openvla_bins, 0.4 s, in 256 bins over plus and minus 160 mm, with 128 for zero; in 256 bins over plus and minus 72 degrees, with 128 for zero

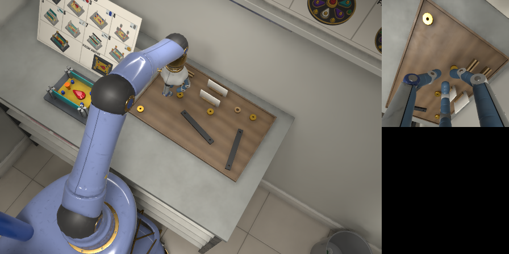R -62 -136 1284, -7 41 91, 54 -75 38, 21, tips 0 -18 147, 16 9 146, -16 9 147. Base. Camera 2079, 7 -40 -91

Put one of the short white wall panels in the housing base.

199 127 138 128 128 129 38 128 128 128 128 128 128 128 128 128 128 128 128
